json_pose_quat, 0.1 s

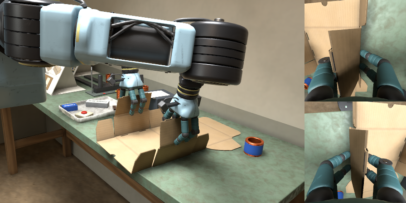R 473 -135 91, 0 18 -98, 0 98 18, 20, tips 18 -18 132, 19 18 131, -19 17 131, -19 -18 131. L 473 112 91, 0 -18 -98, 1 98 -18, 20, tips 18 18 131, 19 -18 131, -19 -18 131, -19 18 131. Base. Camera -54 -715 454, 56 76 -32, 81 -58 4
{"right": {"position": [0.473, -0.135, 0.091], "rotation": [0.001, 0.002, -0.996, -0.089], "gripper": 0.020, "thumb": [0.018, -0.018, 0.132], "index": [0.019, 0.018, 0.131], "middle": [-0.019, 0.017, 0.131], "ring": [-0.019, -0.018, 0.131]}, "left": {"position": [0.473, 0.112, 0.091], "rotation": [0.002, 0.003, 0.996, -0.089], "gripper": 0.020, "thumb": [0.018, 0.018, 0.131], "index": [0.019, -0.018, 0.131], "middle": [-0.019, -0.018, 0.131], "ring": [-0.019, 0.018, 0.131]}, "base": [0.000, 0.000, 0.000]}

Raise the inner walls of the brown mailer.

{"right": {"position": [0.473, -0.098, 0.090], "rotation": [0.001, 0.002, -0.997, -0.080], "gripper": 0.019, "thumb": [0.018, -0.017, 0.130], "index": [0.019, 0.019, 0.131], "middle": [-0.019, 0.018, 0.131], "ring": [-0.019, -0.017, 0.130]}, "left": {"position": [0.473, 0.075, 0.090], "rotation": [0.001, 0.003, 0.997, -0.076], "gripper": 0.019, "thumb": [0.018, 0.017, 0.131], "ring": [-0.019, 0.016, 0.131]}}
